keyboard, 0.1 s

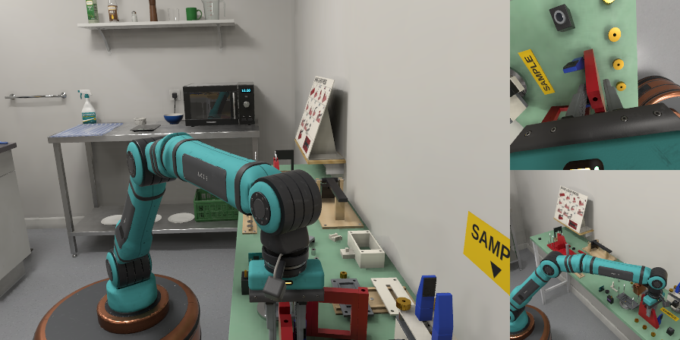R 38 420 540, 0 100 0, -100 0 1, 31. Camera 490, -1 26 96, 100 3 0

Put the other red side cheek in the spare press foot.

> x31
